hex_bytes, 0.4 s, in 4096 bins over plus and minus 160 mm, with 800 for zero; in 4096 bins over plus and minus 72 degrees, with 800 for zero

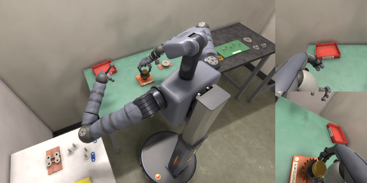R 32 931 959, 1 100 0, -100 1 7, 44, tips 15 18 125, 24 76 126, 7 76 126, -10 40 66, -22 39 60. L -220 854 817, 37 85 38, 72 0 -69, 50, tips 15 -15 124, 24 -79 126, 7 -80 125, -10 -40 66, -21 -39 60. Base. Camera 1031, -2 78 63, 100 3 0

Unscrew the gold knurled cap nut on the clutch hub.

7F88067F97F980AC2B8CB8008008008008008008008008008008008008008008008008008008008008007B4800800800800800800800800800800800800800800800800800800
